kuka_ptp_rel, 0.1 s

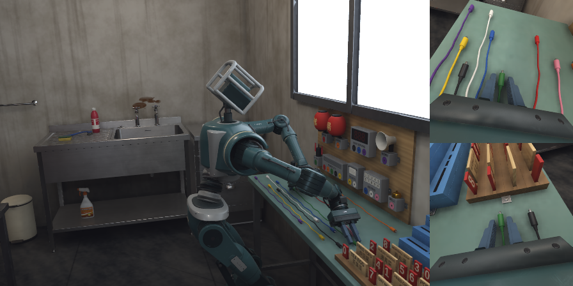R joints 74 63 -104 109 -140 105 -39, 394 -457 16, 4 -77 -64, -100 -5 1, 24. L joints 97 3 -132 92 -90 98 -7, 409 165 17, 4 76 -65, 100 -5 -1, 24. Torso joints 350. Base. Camera -355 -1703 717, 18 96 -22, 98 -19 -4

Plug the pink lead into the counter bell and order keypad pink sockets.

R: PTP_REL {A1 0.97, A2 0.22, A3 0.66, A4 0.82, A5 0.70, A6 1.26, A7 -0.69}
R: GRIP(26.6)
L: PTP_REL {A1 1.34, A2 0.58, A3 0.48, A4 0.95, A5 0.25, A6 0.47, A7 -0.76}
L: GRIP(26.6)
